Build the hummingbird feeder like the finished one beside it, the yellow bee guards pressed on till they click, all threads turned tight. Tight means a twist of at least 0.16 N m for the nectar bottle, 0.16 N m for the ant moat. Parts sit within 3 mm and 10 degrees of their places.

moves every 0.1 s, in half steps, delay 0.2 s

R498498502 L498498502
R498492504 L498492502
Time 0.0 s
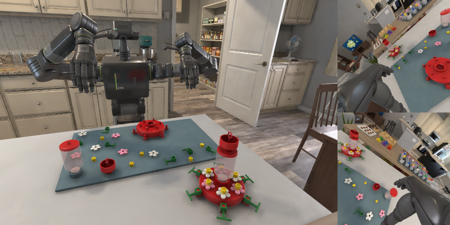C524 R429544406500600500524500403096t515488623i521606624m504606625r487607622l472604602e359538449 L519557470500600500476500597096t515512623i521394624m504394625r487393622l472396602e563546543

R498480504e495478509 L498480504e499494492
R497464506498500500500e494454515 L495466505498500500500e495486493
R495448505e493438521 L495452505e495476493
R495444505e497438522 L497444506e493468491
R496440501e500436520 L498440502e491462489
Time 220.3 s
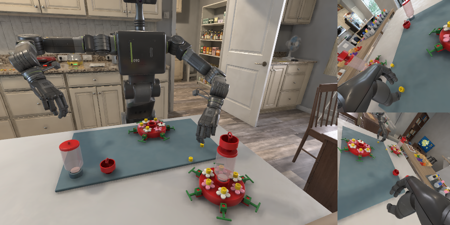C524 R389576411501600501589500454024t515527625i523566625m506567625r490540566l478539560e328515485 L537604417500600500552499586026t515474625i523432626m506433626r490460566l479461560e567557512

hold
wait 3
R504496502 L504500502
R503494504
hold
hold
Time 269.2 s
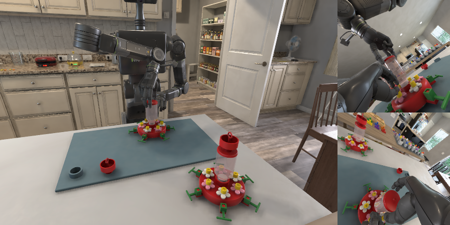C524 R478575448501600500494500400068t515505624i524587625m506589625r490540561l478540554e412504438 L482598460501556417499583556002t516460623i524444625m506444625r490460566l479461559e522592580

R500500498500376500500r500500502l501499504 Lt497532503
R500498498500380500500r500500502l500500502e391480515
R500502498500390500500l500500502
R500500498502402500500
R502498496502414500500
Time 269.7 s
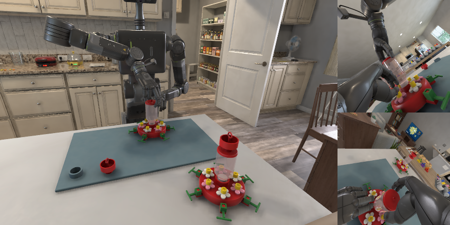C524 R478575448499600500581501442067t515506624i524587625m506588625r490540566l479539559e387500440 L482598460501556417499583556002t515460623i524444625m506444625r490460566l479461559e522592580

R503498494502426498500
R503498494502436498500 Lt498532504
R503500494500442498500
R505500495500440500500e495542491
R504500497500432500500e488590484
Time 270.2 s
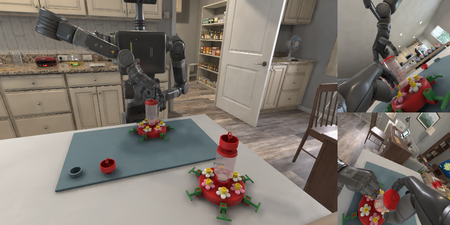C524 R478575448499600500600501499067t515506624i524587625m506588625r490540566l479539560e383495442 L482598460501556417499583556002t515461623i524444625m506444625r490460566l479461559e522592580

R500500498500424500500e494612485
R498502498500416500500e514602488
R500502498500402500500 Lt499532503
R504500499500386500500
R504500499500378500500e600526486 Lt499532503
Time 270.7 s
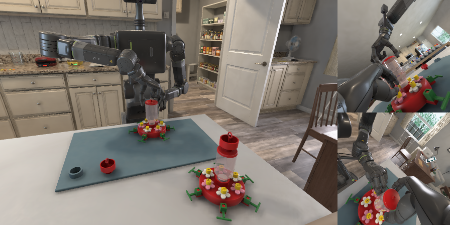C524 R477575448499600499580501560067t515506624i524587625m506588625r490540566l479539560e385516439 L482598460501556417499583556002t515461624i524444625m506444625r490460566l479461559e522592580

R502500498500374500500
R502500498500376502500e615496498
R502500498500376502500e612484506
R500500496498376502500
R500502496498374502500e597478516
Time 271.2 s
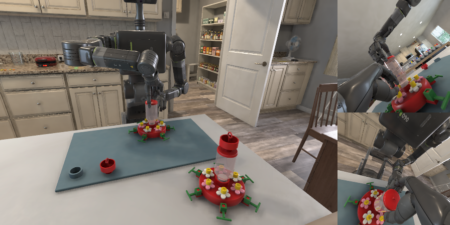C524 R478574448501600500491500600067t515506624i524587625m506588625r490540566l479539560e410519437 L482598460501556417499583556002t515461623i524444625m506444625r490460566l479461559e522592580

R500500496498376502500e586460519 Lt498533503
R499498496498380502500e570454519
R499498496498400502500e546446518
R498500498498426500500
R500500496498460500500e515472508
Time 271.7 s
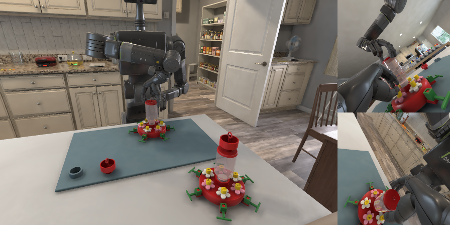C524 R478574448500600500412500548067t515506624i524587625m506588625r490540566l479539560e428511441 L482598460501556417499583556002t516461623i524444625m506444625r490460566l479461559e522592580

hold
hold
hold
R498500498t500503500i500497500m500497500 Lt497534503
R498502498500502500500t500505500i500495500m500495500
R500502498500504500500t500505500m500495500
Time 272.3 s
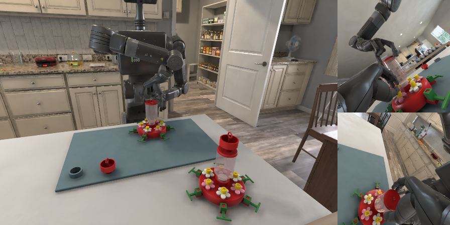C524 R478574448500600499405500531066t515506624i524587625m506587625r490540566l479539560e430507442 L482598460501556417499583556002t516461623i524444625m506444625r490460566l479461559e522592580

R500502498502506500500t500505500i500495500m500495500 Lt497533503
R500500498502508500500t500504500i500495500m500495500
R500500498500518500500t500504500i499500500m501500500
R500500498500530500500t501505500i499498500m500498500
R500502498500548500500t502516498i499493499m500492498r500500498l500500498
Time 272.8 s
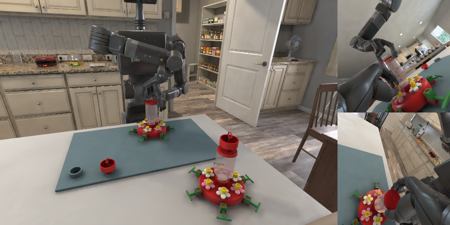C524 R478575448500600500407500538055t515512624i524581626m506582625r490540566l479539560e430508442 L482598460501556417499583556002t515461623i524444625m506444625r490460566l479461559e522592580

R500504498500568500500t502525495i499487498m499487497r500500497l501500497
R500506498500586500500t502527495i499486498m499486497r500500497
R500506498500596500500t502527494i499484498m499485497r500500497l501501497 Lt497532503
R500506498500600498500m500485497r500500497
R500506498500604498500r500500497l500500498
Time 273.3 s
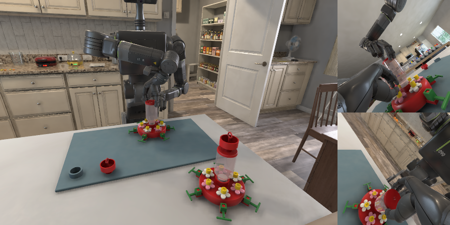C524 R478575448499600499443500582051t515514624i524580625m506581625r490540562l479539556e422513440 L482598460501556417499583556002t515461623i524444625m506444625r490460566l479461559e522592580

R500504498500604498500r500500497l500500498
R500504496500604500500
R502504496500604500500t502528494r500501497l500501498 Lt498531504
R502504496500604500500
R500504496498604498500
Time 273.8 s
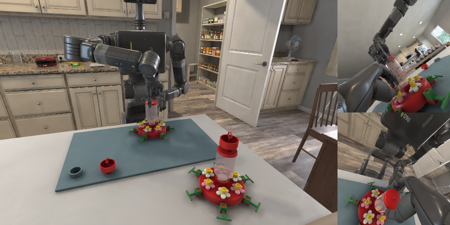C524 R478576448499600500526500597051t515514624i524580625m507580625r490540558l479540553e402516437 L482598460501556417499583556002t515461623i524444625m506444625r490460566l479461559e522592580

R500504496498604498500t501528494i498486498r500501499l500501499
R500504496498604500500
R502504496498604500500
R503504494496600500500r499501499
R499506492490590499500 Lt499531503
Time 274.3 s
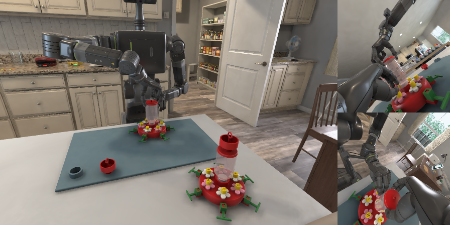C524 R478576448499600500591501542051t516514624i524580625m507580625r490541557l478542552e383511440 L482598460501556417499583556002t515460624i524444625m506444625r490460566l479461559e522592580

R497506492486584500500
R499506494492594501500
R500504496504616499500 Lt499532503
R503504494509624495500 Lt498532503
R503504494504618497500
